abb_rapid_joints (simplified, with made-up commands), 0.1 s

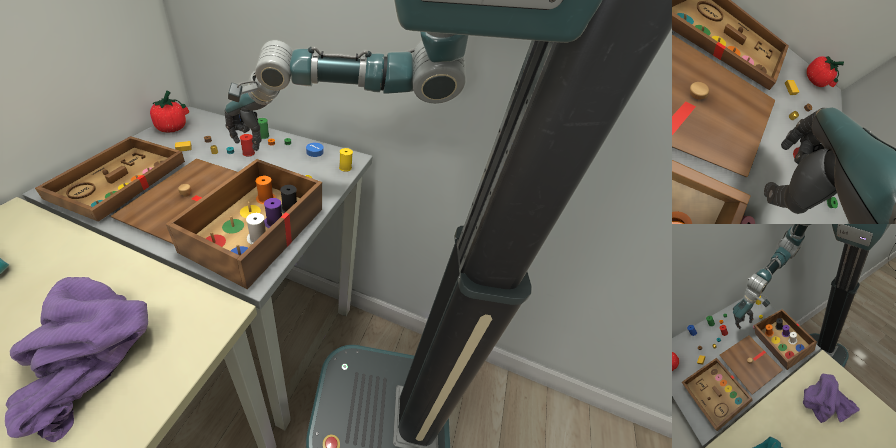R joints -12 26 0 105 6 -59 33, 435 -311 109, -1 1 -100, 93 -37 -1, 29, tips 15 16 124, 15 77 125, 7 44 74, -10 40 66, -21 39 59. Torso joints 902. Base. Camera 86 416 550, 12 -73 -67, -98 -18 3
MoveAbsJ [-12.5,25.6,0.1,104.9,6.3,-59.2,32.9], v10, fine, tool0;
g_MoveTo 29.1;
Set_thumb [14.6,16.3,124.2];
Set_index [14.7,77.2,125.5];
Set_middle [6.5,43.5,74.1];
Set_ring [-9.9,40.0,66.3];
Set_little [-21.1,39.5,59.1];
Set_torso [901.5];
Set_base [0.0,0.0,0.0];

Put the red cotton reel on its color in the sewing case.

MoveAbsJ [-8.1,27.2,2.9,97.3,8.3,-57.5,32.8], v400, fine, tool0;
g_MoveTo 29.4;
Set_thumb [14.7,16.1,124.2];
Set_index [14.7,77.4,125.5];
Set_middle [6.6,43.5,74.3];
Set_ring [-9.9,39.9,66.3];
Set_little [-21.5,39.6,58.3];
Set_base [-0.1,0.2,0.0];
